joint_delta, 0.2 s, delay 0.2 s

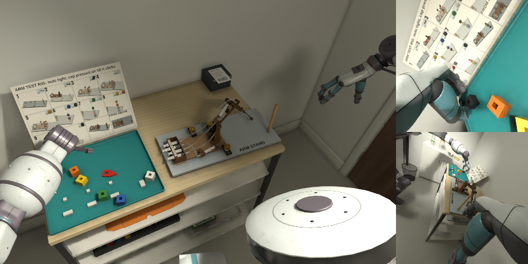R joints -23 127 53 65 148 -82 -83, 805 -450 222, 0 1 -100, 9 100 1, 119, tips 21 -14 152, 30 130 154, 6 130 155. L joints 127 84 -95 101 47 -68 31, 707 698 62, -11 44 -89, -97 -24 0, 42, tips 21 -27 153, 34 -89 155, 9 -89 155. Torso joints 292. Base. Camera -36 240 1015, 66 -9 -75, -10 -99 4

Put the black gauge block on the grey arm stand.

Rt500500500i500500500m500500500 L475497494498482522523499t500500500i500500500m499501500 B500500500
